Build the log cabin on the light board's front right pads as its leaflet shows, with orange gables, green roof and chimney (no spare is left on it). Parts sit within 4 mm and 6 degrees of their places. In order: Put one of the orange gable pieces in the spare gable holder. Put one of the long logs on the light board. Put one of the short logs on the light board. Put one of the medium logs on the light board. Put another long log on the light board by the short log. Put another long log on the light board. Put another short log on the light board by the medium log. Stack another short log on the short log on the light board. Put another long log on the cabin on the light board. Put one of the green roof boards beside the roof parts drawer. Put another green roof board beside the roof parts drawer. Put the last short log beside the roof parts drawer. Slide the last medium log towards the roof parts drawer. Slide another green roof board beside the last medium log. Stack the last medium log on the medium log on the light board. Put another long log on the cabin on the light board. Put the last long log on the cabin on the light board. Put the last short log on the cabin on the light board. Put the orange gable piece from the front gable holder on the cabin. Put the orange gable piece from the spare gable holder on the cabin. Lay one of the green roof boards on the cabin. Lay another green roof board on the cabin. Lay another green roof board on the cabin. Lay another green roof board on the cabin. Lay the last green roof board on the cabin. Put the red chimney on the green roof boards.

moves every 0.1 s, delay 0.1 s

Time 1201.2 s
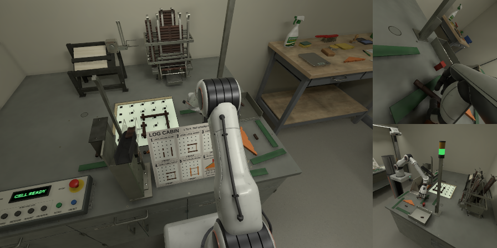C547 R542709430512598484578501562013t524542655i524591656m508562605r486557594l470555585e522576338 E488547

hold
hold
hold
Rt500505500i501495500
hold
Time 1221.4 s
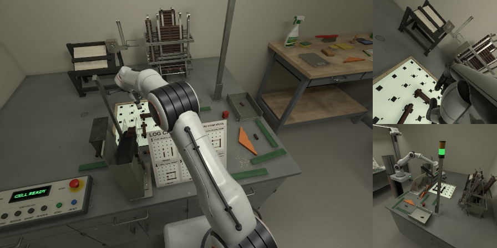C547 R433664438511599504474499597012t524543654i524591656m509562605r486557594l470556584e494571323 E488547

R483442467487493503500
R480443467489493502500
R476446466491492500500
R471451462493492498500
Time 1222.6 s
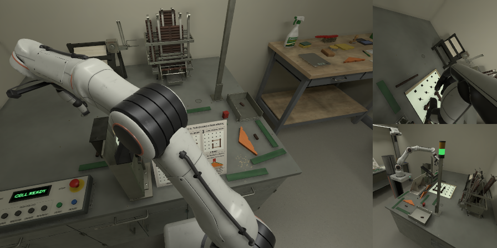C547 R397627379526596502451511586012t524543654i524591656m509562605r486557594l470556584e487555296 E488547

R494514442507489507500
R500513443504488510500
R504515439503487511500
R504517435503487511500
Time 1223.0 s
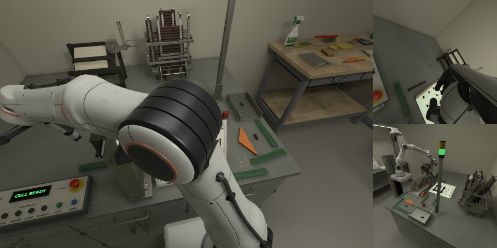C547 R393634354514597517436496577012t524543654i524591656m509562605r486557594l470556584e498544281 E488547

R502517436503487510500
R500516441502487509500
R501512456501489507500
R502508470500492504500
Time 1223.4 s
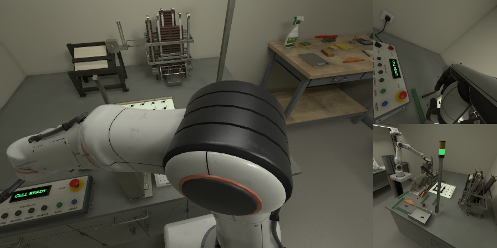C547 R393641328496597524424481562012t524543654i524591656m509562605r486557594l470556584e511537271 E488547

R501504486498496502500
R501501497
R501499502499500500500
hold
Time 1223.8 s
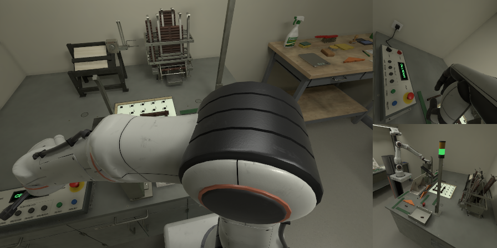C547 R393643322492597524421479558012t524543654i524591656m509562605r486557594l470556584e515536269 E488547

R501499501
B500501500
B500507500
B500518500
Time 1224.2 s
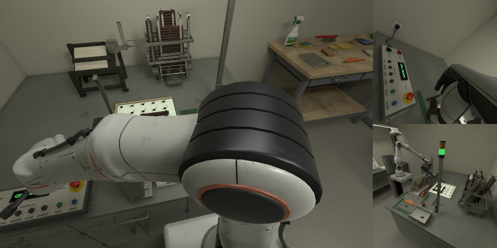C547 R392642322492597524421479558012t524543654i524591656m509562605r486557594l470556584e515536269 E488547

B500531500
B500543500
B500552500
B500558500
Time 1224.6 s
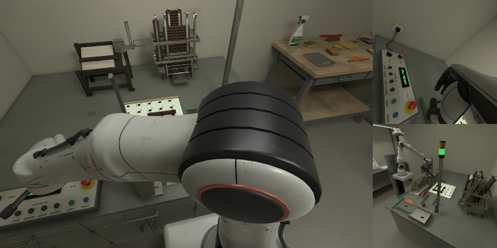C547 R392642322492597523421479558012t524543654i524591656m509562605r486557594l470556584e517537270 E488547

B500561499
B500562499
B500559500
B500555500
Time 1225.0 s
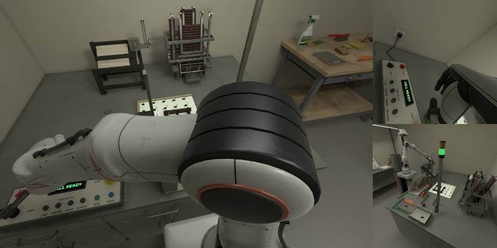C547 R393643322492597524421480558012t524543654i524591656m509562605r486557594l470556584e515536269 E488547

B500547500
B500537500
B500525500
B500513500
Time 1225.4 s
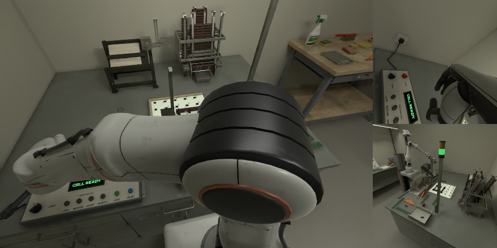C547 R393643323492597524421480558012t524543654i524591656m509562605r486557594l470556584e517536269 E488547

hold
hold
hold
hold
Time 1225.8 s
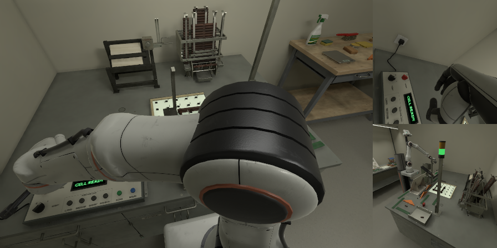C547 R393642323492597524421479558012t524543654i524591656m509562605r486557594l470556584e515536269 E488547

hold
hold
R505505509499507501500
R510513520497516501500
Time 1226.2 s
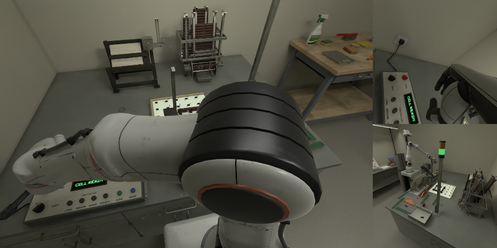C547 R393643324493597523424480561012t524543654i524591656m509562605r486557594l470556584e514537269 E488547

R514521530496524501500
R518526537496530502500
R521530542497533504500
R522531543498534504500
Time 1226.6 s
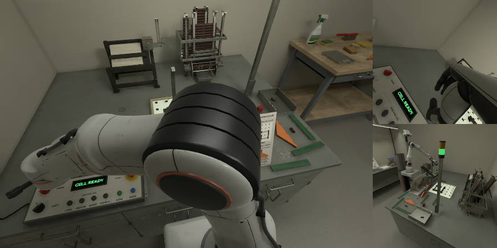C547 R399653337498598518451483585012t524543654i524591656m509562605r486557594l470556584e506539272 E488547

R523531542499535504500
R523531542500535504500
R524531542500535505500
R524532541500535505500
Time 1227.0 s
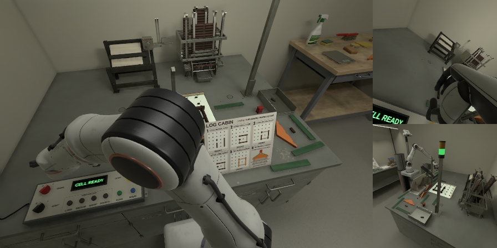C547 R410669357499599515509485598012t524543654i524591656m509562605r486557594l470556584e489548283 E488547

R525532541501535505500
R525532540502534506500
R526533540502535506500
R526532540502535506500
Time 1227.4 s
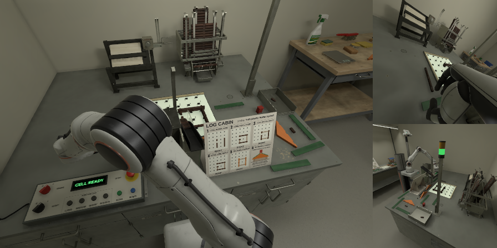C547 R419681373498599516553488584012t524543654i524591656m509562605r486557594l470556584e480558292 E488547

R526532540501534506500
R527532540502534507500
R527532538502533507500
R524529534502530507500
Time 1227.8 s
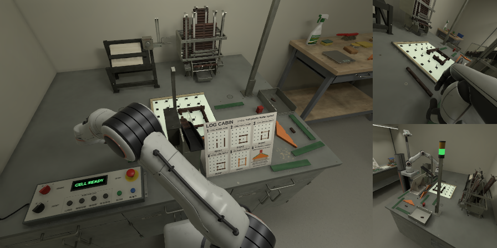C547 R430696391497598518589494545012t524543654i524591656m509562605r486557594l470556584e473574307 E488547

R519522527502523505500
R514514518501515504500
R508506508501508502500
hold
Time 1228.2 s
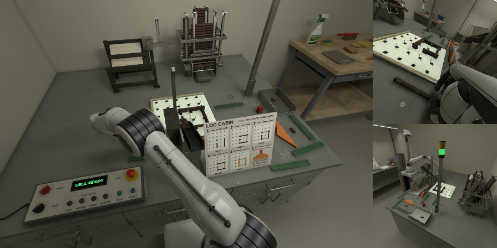C547 R438705402497598521599501513012t524543654i524591656m509562605r486557594l470556584e473590319 E488547

hold
hold
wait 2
R500499500
hold
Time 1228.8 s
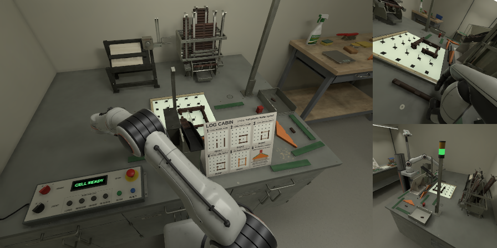C547 R438705402497598521599500514012t524543654i524591656m509562605r486557594l470556584e473590319 E488547

hold
hold
R500505497
R499512496500499501500
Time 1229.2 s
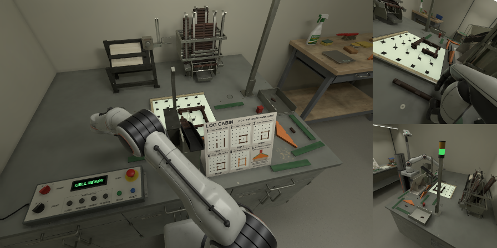C547 R438705402497598521599500514012t524543654i524591656m509562605r486557594l470556584e473590319 E488547

R499515497
R501513499500500500500
R501509499
R501506499
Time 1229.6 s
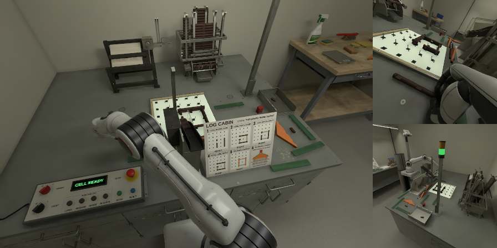C547 R437712401496598521599501514012t524543654i524591656m509562605r486557594l470556584e471593320 E488547

hold
hold
hold
Rt500504500i501495500
hold
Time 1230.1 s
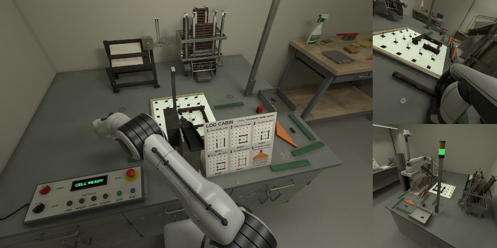C547 R437713401496598521599501514012t524543654i524591656m509562605r486557594l470556584e471594320 E488547

Rt500504500
Rt500502500i500495500
Rt500502500
Rt500502500i500495500
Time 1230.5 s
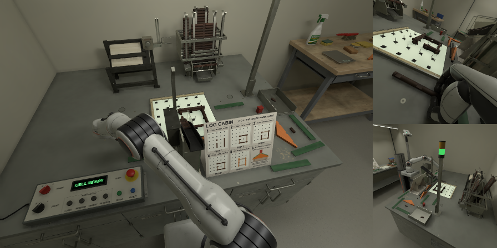C547 R437713401496598521599501514005t524547654i525585657m509562605r486557594l470556584e471594320 E488547

Rt500503500i501495500
Rt500499500i500499500
Rt500502499i500498498m500500499r500500499l501500499
R501500499t501505498i501496497m500500495r500500496l501500496
Rt501507497i501494497
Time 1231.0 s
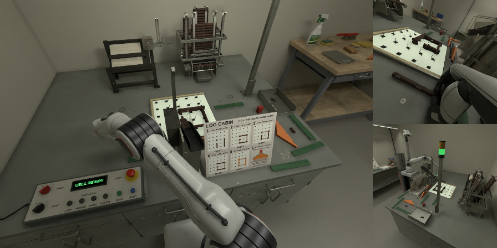C547 R437713401496598521599501514003t524548655i526583657m509562605r486557593l470556584e471594320 E488547

Rm500500495r500500496l501501496
Rt501507497i501493497m500500495r500500496l501501496
Rr500500496
Rm500500496r500501496l500501497
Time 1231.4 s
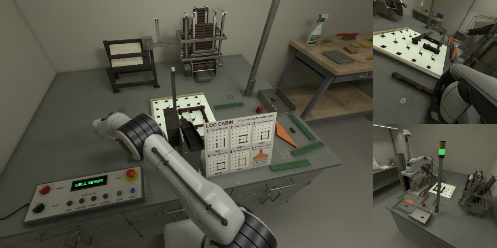C547 R437713401496598521599501514001t525550654i526582656m509562598r486557587l470557579e471594320 E488547

Rm500500496r500501496l500501497
R501494500
R501485500i501494498m500500496r499501496l500501497
R503472501499499500500
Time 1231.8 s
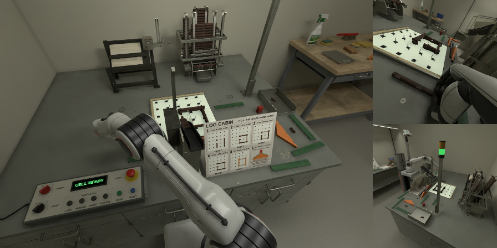C547 R437713401496598521599501514001t525550654i526582656m509562594r486558583l470558575e471594320 E488547

R507461503497496500500m500501497r499501497l500501498
R513450507494492501500i501493497m500502498r500502498l500501498
R520443510492488500500
R525438512491485500500
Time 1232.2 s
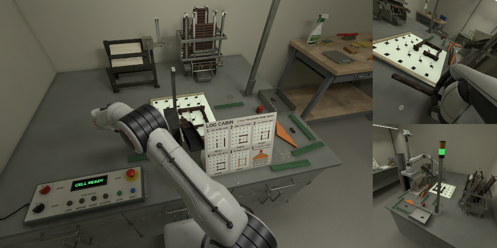C547 R440697403494598516598502521001t525550654i526582657m509563590r486559580l469559573e477582318 E488547

R526437510491483500500
R526437509492483499500
R525437508493484499500
R526438509494485500500
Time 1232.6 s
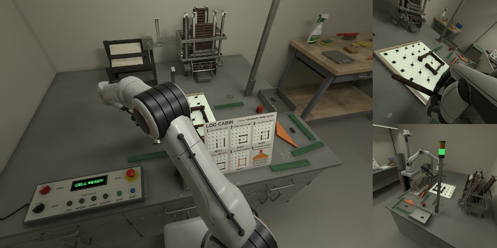C547 R451666407492600500588507547001t525550654i526581657m509564589r486560579l469559572e493561312 E488547

R527438511494486502500
R530439513493485504500
R534443514492484506500
R541453515492483509500
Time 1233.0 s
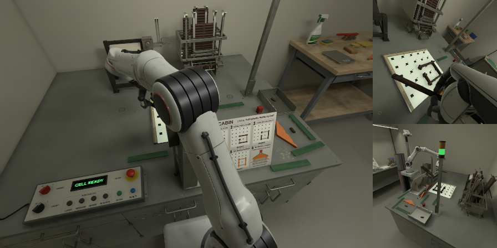C547 R461643411490599490577514563001t525550654i526581657m509564589r486560579l469559572e503553309 E488547

R547468516492481512500
R553488518493480514500
R556511518496481515500
R556530518499482515500
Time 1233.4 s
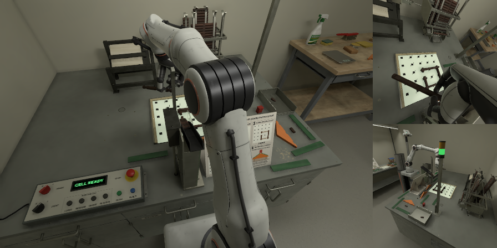C547 R480629418480594474552533579001t525550654i526581657m509564589r486560579l469559572e516549309 E488547

R552541517502484514500
R546548516505486510500
R539554514507487507500
R533557512508486504500
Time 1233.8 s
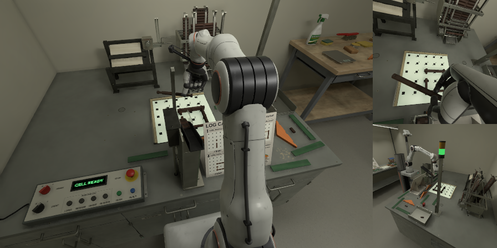C547 R502645425470590467523540589001t525550654i526581657m509564589r486560579l469559572e528551315 E488547

R530560510508485502500
R529561509509486501500
R530560509509487501500
R531557508509488501500
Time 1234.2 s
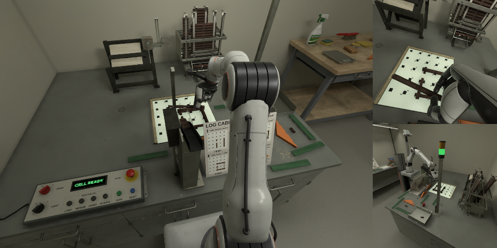C547 R516670431474592470499531595001t525550654i526581657m509564589r486560579l469559572e535559324 E488547

R530554508509489501500
R526547506508491501500
R518535503506494501500
R510521501504497500500
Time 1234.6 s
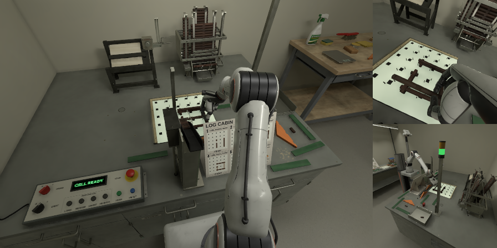C547 R529693435478594476481520596001t525550654i526581657m509564589r486560579l469559572e542570334 E488547

R503510499
R500502499
hold
hold
